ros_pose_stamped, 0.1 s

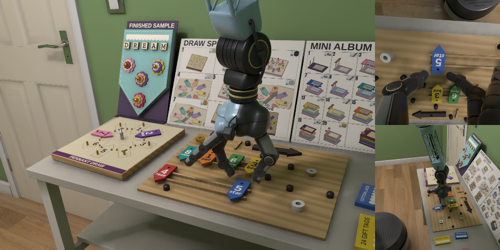R 568 -414 55, 1 2 -100, 13 99 2, 41, tips 0 -33 176, 30 125 157, 0 31 178, -30 125 157. Camera -135 -589 495, 84 36 -40, 36 -93 -8
pose: {position: {x: 0.5675, y: -0.4138, z: 0.0549}, orientation: {x: 0.065, y: 0.998, z: 0.011, w: 0.003}}
gripper: {position: 0.0412}
thumb: {thumb_x: 0.0000, thumb_y: -0.0333, thumb_z: 0.1758}
index: {index_x: 0.0303, index_y: 0.1249, index_z: 0.1568}
middle: {middle_x: 0.0000, middle_y: 0.0312, middle_z: 0.1777}
ring: {ring_x: -0.0303, ring_y: 0.1249, ring_z: 0.1566}

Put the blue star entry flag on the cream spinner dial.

pose: {position: {x: 0.5670, y: -0.4132, z: 0.0507}, orientation: {x: 0.069, y: 0.998, z: 0.011, w: 0.003}}
gripper: {position: 0.0407}
thumb: {thumb_x: 0.0000, thumb_y: -0.0335, thumb_z: 0.1759}
index: {index_x: 0.0303, index_y: 0.1248, index_z: 0.1564}
middle: {middle_x: 0.0000, middle_y: 0.0307, middle_z: 0.1776}
ring: {ring_x: -0.0303, ring_y: 0.1255, ring_z: 0.1565}
